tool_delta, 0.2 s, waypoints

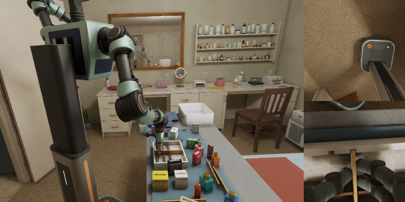R 28 583 842, -2 100 10, -4 -10 99, 3, tips 0 -11 144, 12 9 146, -12 9 146. L -475 91 1310, 0 100 0, 87 0 -49, 126, tips 0 75 145, 12 -74 147, -12 -74 147. Base. Camera 633, -1 30 95, 100 3 0

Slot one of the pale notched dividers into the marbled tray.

R497502478500500501514t500492501i500506500m500506500 L500500500500500500500 B500500500
